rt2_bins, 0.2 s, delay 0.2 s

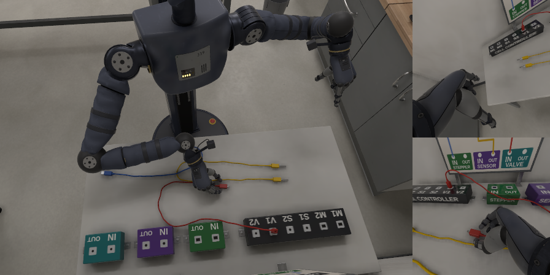R 485 -51 18, 30 57 -77, 89 -46 0, 14, tips 15 26 124, 15 67 126, 7 44 74, -10 40 66, -21 39 60. L 378 399 249, 0 0 -100, -100 0 0, 72, tips 15 12 123, 15 -106 124, 6 -44 74, -10 -40 66, -21 -39 60. Base. Camera 699 -212 985, -39 18 -90, 39 92 1

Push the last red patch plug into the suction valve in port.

0 128 129 127 128 128 128 247 128 130 128 129 125 128 128 128 128 128 128 128 128 128 128 128 128 128 128 128 128 65 128 128 128 128 128 128 128 128 128 128 128 128 128 128 128 128 128 128
